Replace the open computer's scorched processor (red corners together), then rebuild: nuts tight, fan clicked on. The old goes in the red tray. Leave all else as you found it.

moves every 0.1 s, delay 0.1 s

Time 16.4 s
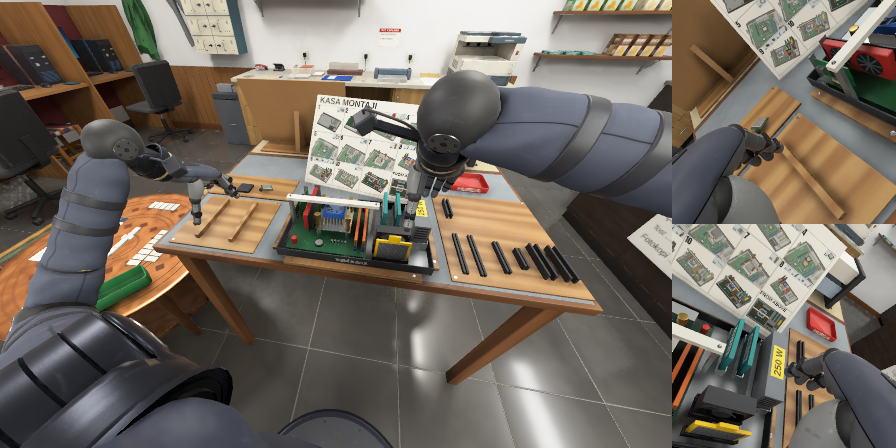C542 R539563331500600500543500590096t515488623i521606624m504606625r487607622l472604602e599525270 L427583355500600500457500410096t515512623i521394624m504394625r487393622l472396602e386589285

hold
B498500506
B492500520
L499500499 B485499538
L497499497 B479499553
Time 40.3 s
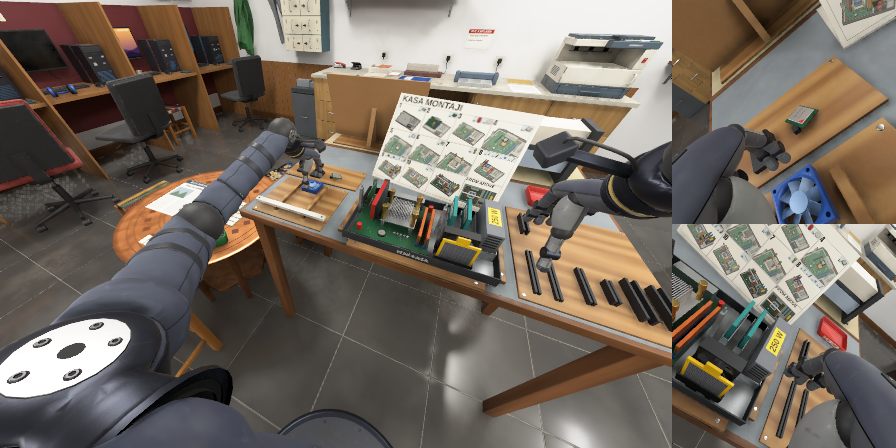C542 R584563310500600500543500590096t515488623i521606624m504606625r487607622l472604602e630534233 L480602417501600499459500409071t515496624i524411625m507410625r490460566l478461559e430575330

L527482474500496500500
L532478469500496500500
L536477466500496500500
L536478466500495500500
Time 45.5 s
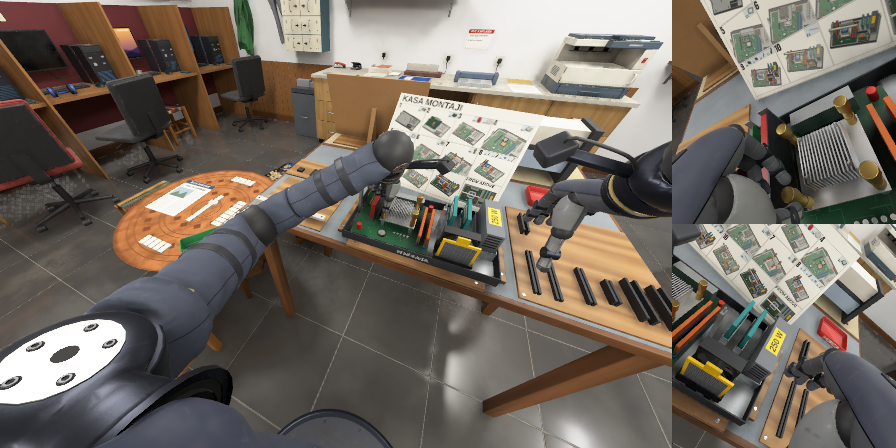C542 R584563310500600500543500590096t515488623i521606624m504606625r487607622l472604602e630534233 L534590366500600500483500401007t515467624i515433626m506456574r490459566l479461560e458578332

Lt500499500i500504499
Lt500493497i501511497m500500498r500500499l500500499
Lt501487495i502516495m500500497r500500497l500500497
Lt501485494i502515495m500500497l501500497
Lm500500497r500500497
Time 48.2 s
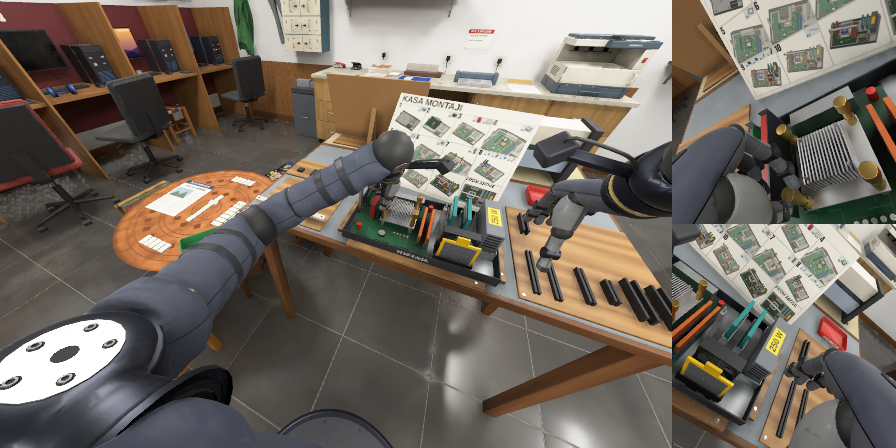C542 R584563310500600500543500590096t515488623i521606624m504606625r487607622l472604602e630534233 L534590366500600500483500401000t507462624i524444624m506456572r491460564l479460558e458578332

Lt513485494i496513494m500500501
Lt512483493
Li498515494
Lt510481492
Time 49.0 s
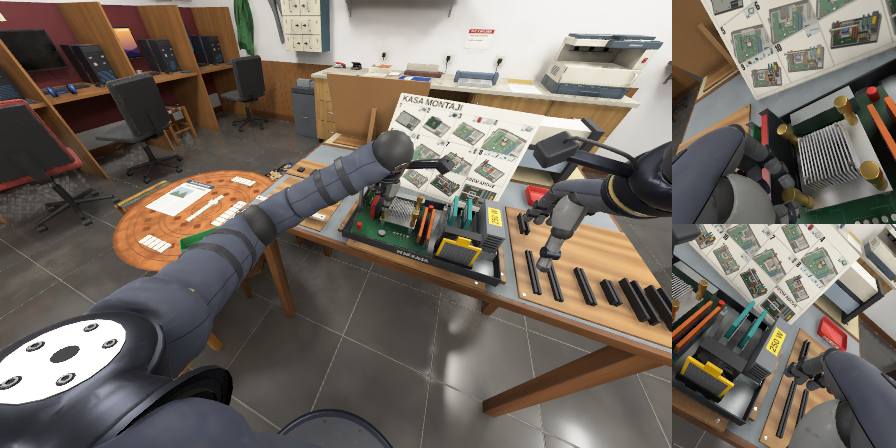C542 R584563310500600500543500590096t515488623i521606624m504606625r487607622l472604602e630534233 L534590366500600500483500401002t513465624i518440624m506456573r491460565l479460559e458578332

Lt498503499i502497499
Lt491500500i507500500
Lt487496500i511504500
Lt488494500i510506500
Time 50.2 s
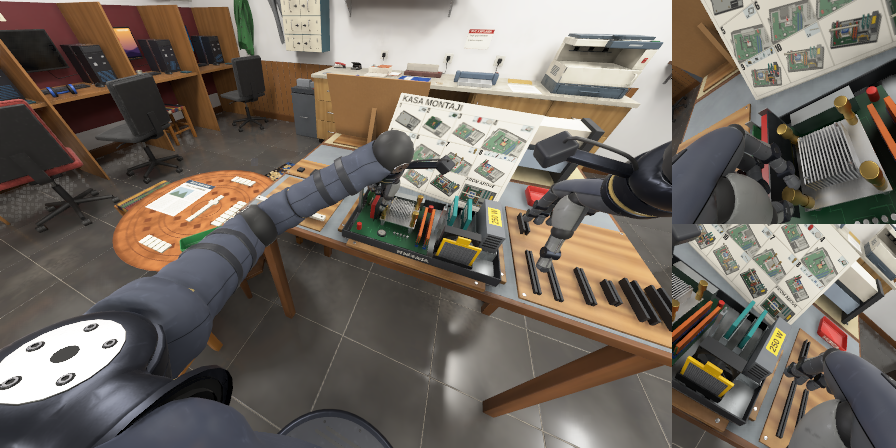C542 R584563310500600500543500590096t515488623i521606624m504606625r487607622l472604602e630534233 L534590366500600500483500401000t507462624i524444624m507456573r491460565l479460559e458578332

Lt513485493i495514493
Lt512483493
hold
Lt510481493i501516494
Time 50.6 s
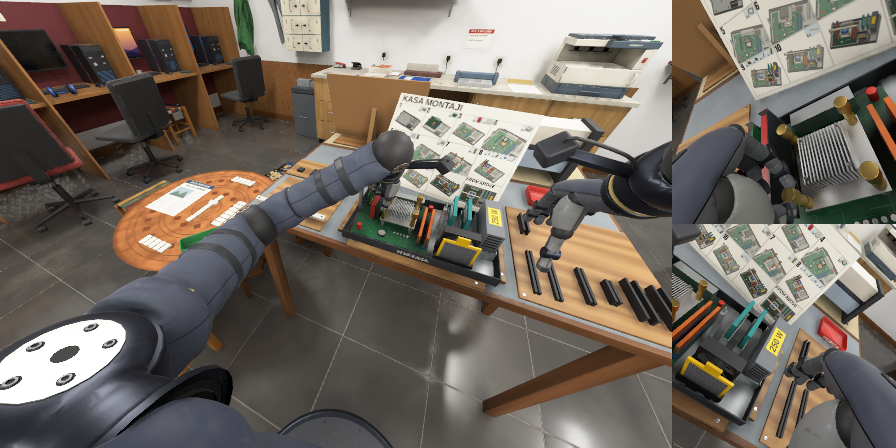C542 R584563310500600500543500590096t515488623i521606624m504606625r487607622l472604602e630534233 L534590366500600500483500401001t511465624i518441624m507456573r491460565l479460559e458578332

Lt503500499i499499500
Lt502502499i499496500
Lt501504499i499495500
Lt499503500i501496500
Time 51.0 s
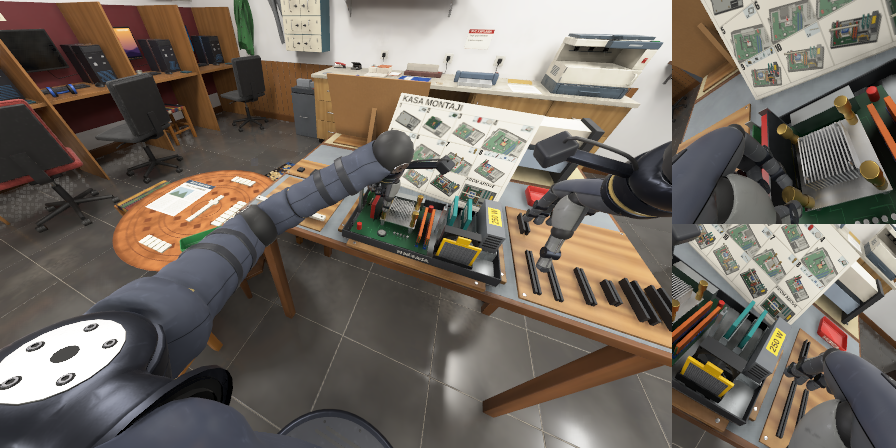C542 R584563310500600500543500590096t515488623i521606624m504606625r487607622l472604602e630534233 L534590366500600500483500401004t515467624i516439624m507456573r491460565l479460559e458578332

Lt494501500i506499500
Lt489498500i510502500
Lt488494500i511506500
Lt493493500i507507500
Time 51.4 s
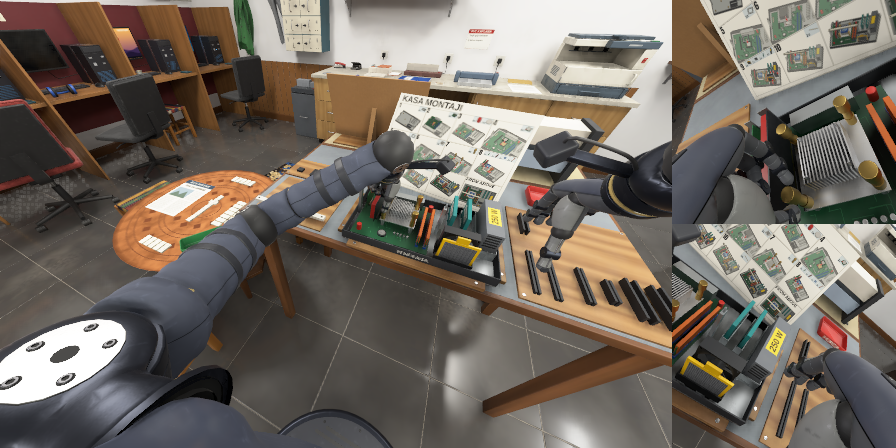C542 R584563310500600500543500590096t515488623i521606624m504606625r487607622l472604602e630534233 L534590366500600500483500401007t510469623i521436624m507456573r491460565l479460559e458579332

Lt502489499i500510498
Lt510485497i494514495
Lt513484496i493516494
Lt514490498i495510496
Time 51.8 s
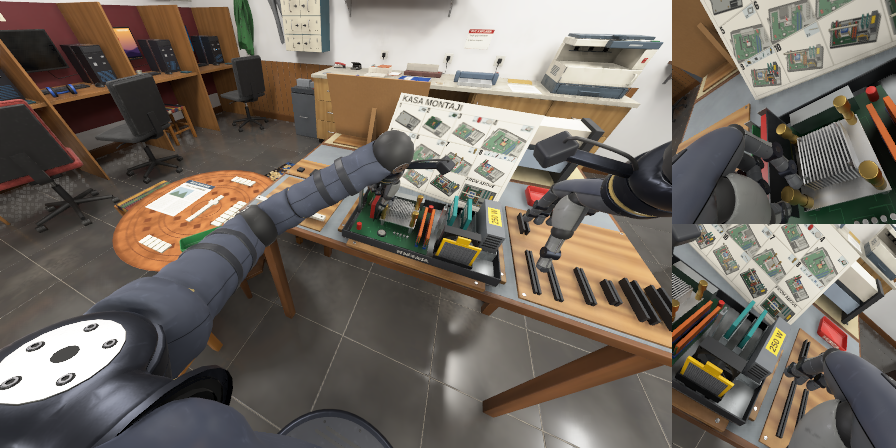C542 R584563310500600500543500590096t515488623i521606624m504606625r487607622l472604602e630534233 L534590366500600500483500401000t505461623i526445624m507456573r491460565l479460559e458579332

Lt514489497
Lt515488496
Lt514486495i497512494
Lt513485494i497514494
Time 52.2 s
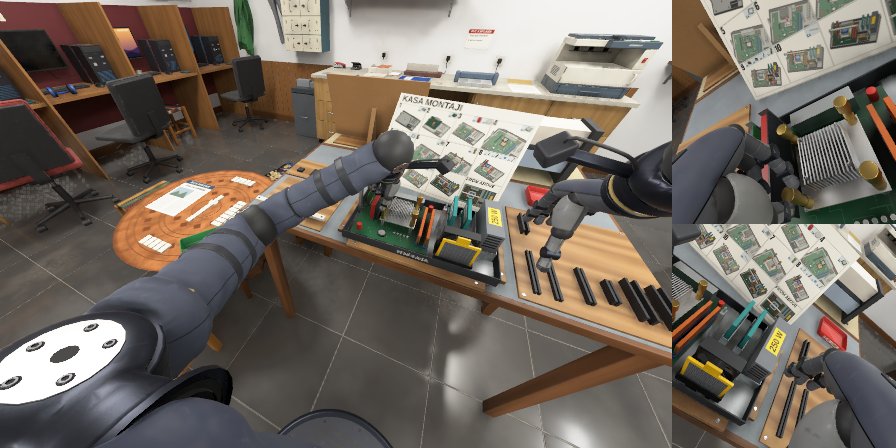C542 R584563310500600500543500590096t515488623i521606624m504606625r487607622l472604602e630534233 L534590366500600500483500401000t508463624i523443624m507456573r491460565l479460559e458578332

Lt512483493i497515493
Li497515493
Lt511482492
Lt510481492i499516493
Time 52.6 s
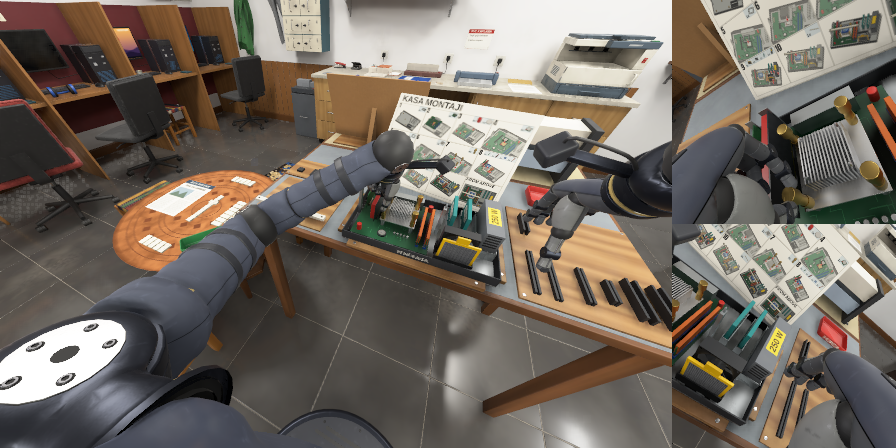C542 R584563310500600500543500590096t515488623i521606624m504606625r487607622l472604602e630534233 L534590366500600500483500401001t511464624i520442624m507456573r491460565l479460559e458578332

Lt504501500i498497500
Lt502504500i498495500
Li498495500
Lt496503500i503497500
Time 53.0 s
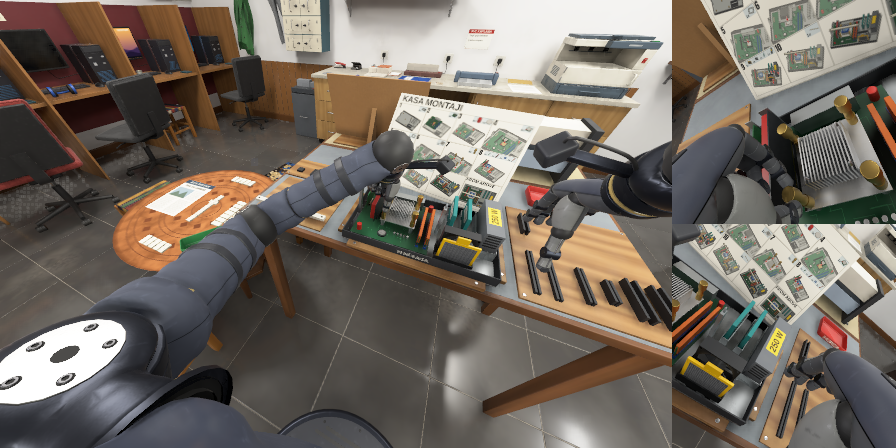C542 R584563310500600500543500590096t515488623i521606624m504606625r487607622l472604602e630534233 L534590366500600500483500401004t515467624i516438624m507456573r491460565l479460559e458578332

Lt490499500i508501500
Lt487496500i511504500
Lt490493499i509506499
Lt499491499i503508499
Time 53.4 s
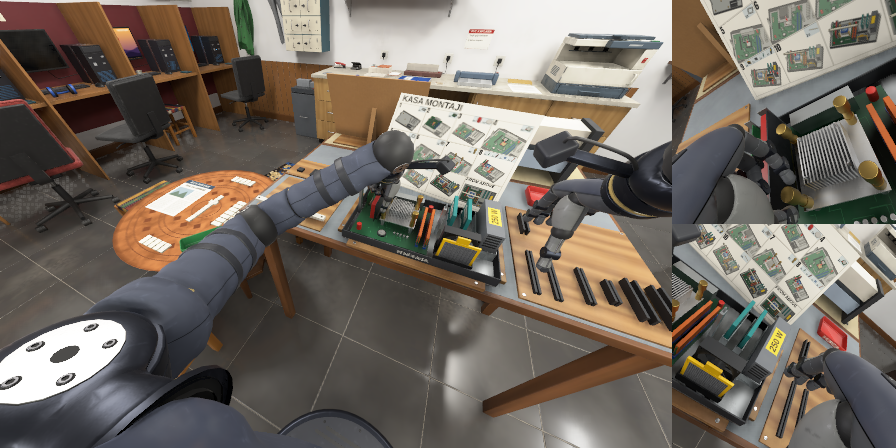C542 R584563310500600500543500590096t515488623i521606624m504606625r487607622l472604602e630534233 L534590366500600500483500401006t507468624i523437624m507456573r491460565l479460559e458579332

Lt508487498i497513497
Lt513484497i493516495
Lt515489498i495511496
hold
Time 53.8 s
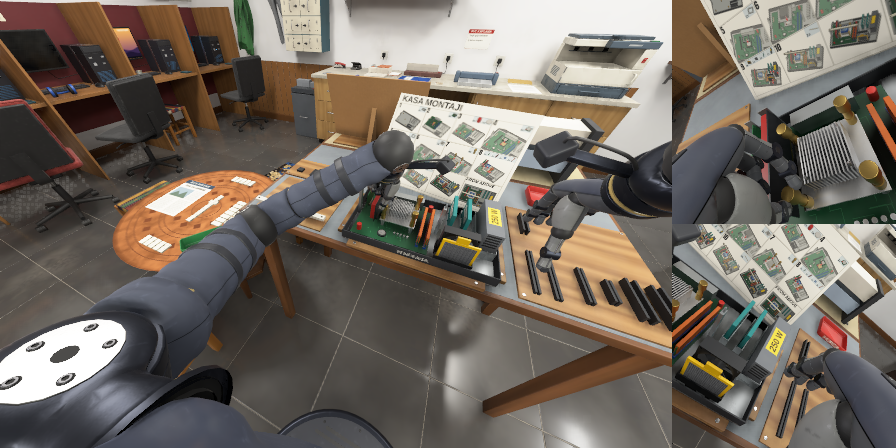C542 R584563310500600500543500590096t515488623i521606624m504606625r487607622l472604602e630534233 L534590366500600500483500401000t505461624i525445624m507456573r491460565l479460559e458578332

Lt514489496i496511495
Lt514487495i496512494
Lt513485494
Lt512484493i497514493
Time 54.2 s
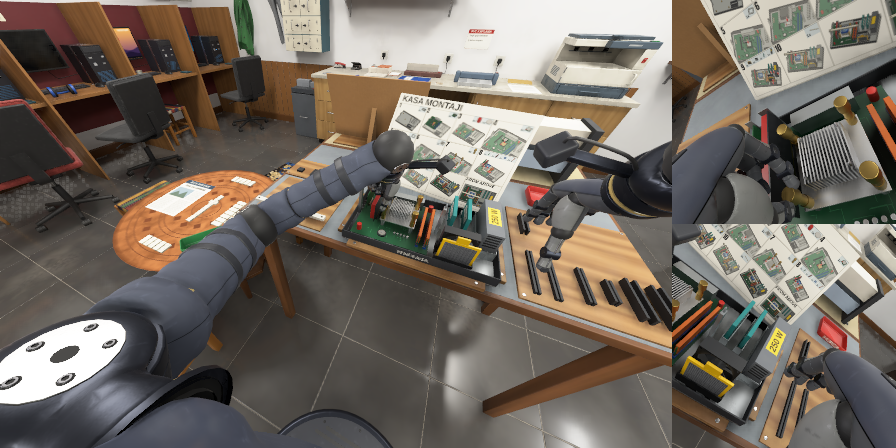C542 R584563310500600500543500590096t515488623i521606624m504606625r487607622l472604602e630534233 L534590366500600500483500401000t509463624i523443625m507456573r491460565l479460559e458578332

Lt512482493i497515493
Lt511482492
hold
Lt503500499i497498500
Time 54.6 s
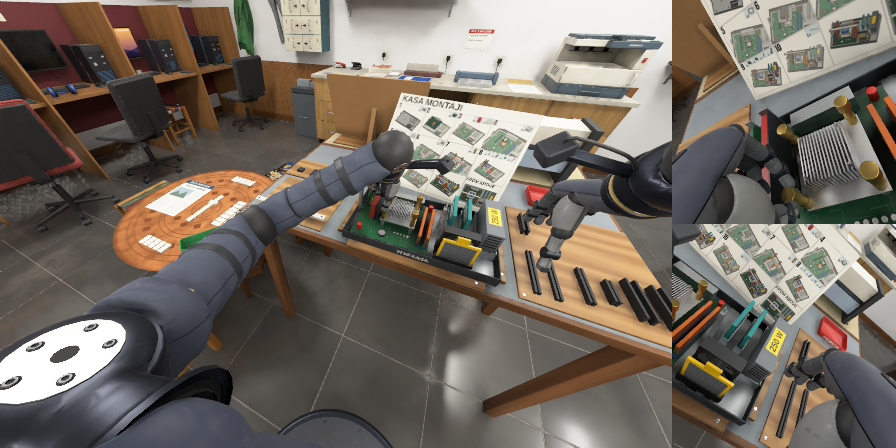C542 R584563310500600500543500590096t515488623i521606624m504606625r487607622l472604602e630534233 L534590366500600500483500401001t513465624i518441624m507456573r491460565l479460559e458578332

Lt503503500i498496500
Lt503504500i498495500
Lt499503500i501496500
Lt492501500i506499500
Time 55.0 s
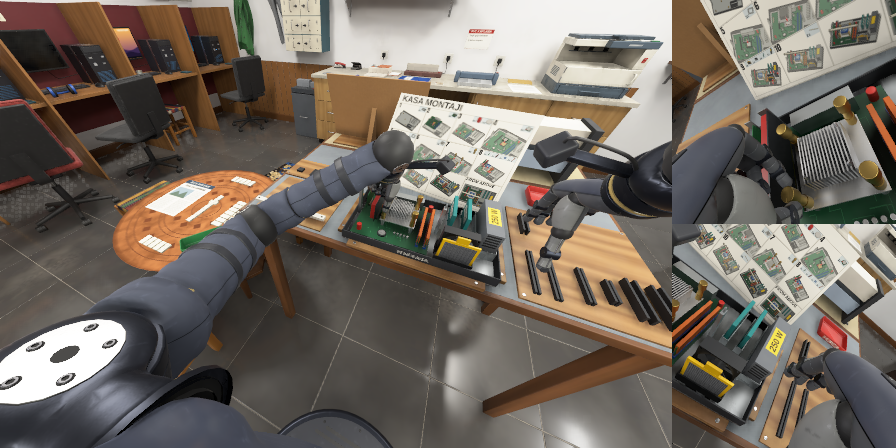C542 R584563310500600500543500590096t515488623i521606624m504606625r487607622l472604602e630534233 L534590366500600500483500401006t516468624i516437624m507456573r491460565l479460559e458579332

Lt488497500i511503500
Lt488494500i511506500
Lt495492499i506507499
Lt504488498i498511497
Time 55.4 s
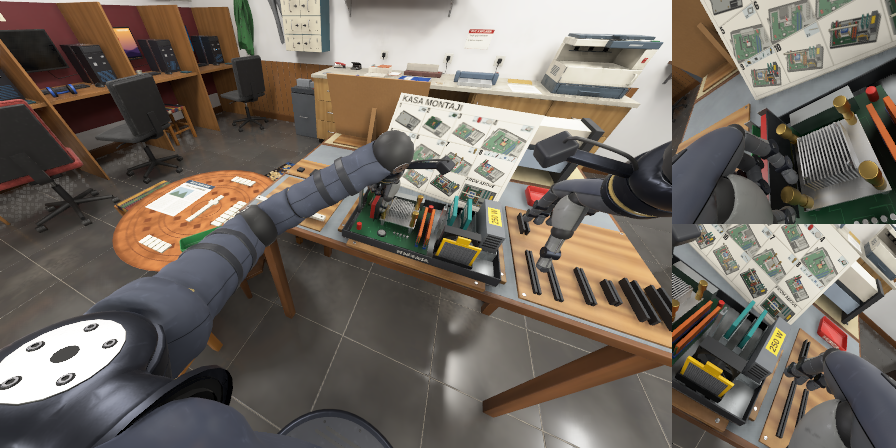C542 R584563310500600500543500590096t515488623i521606624m504606625r487607622l472604602e630534233 L534590366500600500483500401004t505467624i526438624m507456573r491460565l479460559e458579332

Lt511485497i493515495
Lt513484496i494515494
Lt514490498i495510496
Lt514489497
